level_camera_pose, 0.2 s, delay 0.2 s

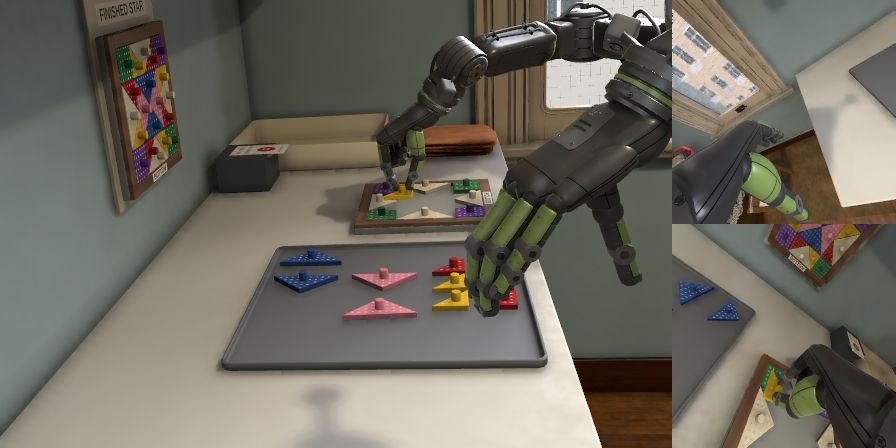R 83 384 1276, 0 100 -1, -98 0 21, 0, tips 15 35 125, 16 57 126, 7 44 65, -10 41 59, -21 40 53. L 149 252 551, 0 100 0, 99 0 11, 96, tips 15 12 123, 21 -106 124, 4 -106 125, -13 -107 122, -28 -104 102. Base. Camera 1223, -3 33 94, 100 8 0
R521596569500600499402500521000t500500500i500500500m500500500r500500500l500500500 L537563388500600500599500511096t500500500i500500500m500500500r500500500l500500500 B500500500

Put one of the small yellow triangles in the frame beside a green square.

R516602583500600499402500521000t500509498i501492498l500500501
